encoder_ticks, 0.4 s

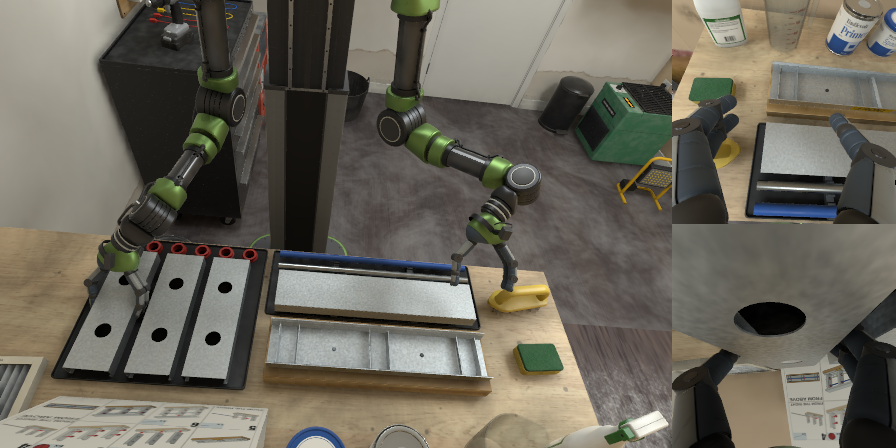R joints 20 -7 89 -47 -47 -63, 523 -422 928, 64 -10 -76, 15 99 0, 85, tips 0 -49 145, 12 52 147, -12 54 147. L joints 43 1 102 61 -101 38, 526 399 1071, 74 -5 -67, -7 -100 0, 102, tips 0 61 146, 12 -59 147, -12 -59 147. Torso joints 818. Base. Camera 984 -19 1801, -64 10 -76, 4 99 10
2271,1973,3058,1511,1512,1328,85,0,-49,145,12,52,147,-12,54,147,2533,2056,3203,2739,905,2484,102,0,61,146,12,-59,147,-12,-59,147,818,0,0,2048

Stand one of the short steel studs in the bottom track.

2269,1960,3130,1545,1469,1274,70,0,-1,131,12,9,139,-12,10,140,2534,2056,3203,2739,904,2484,102,0,61,146,12,-60,147,-12,-60,147,818,0,0,2048
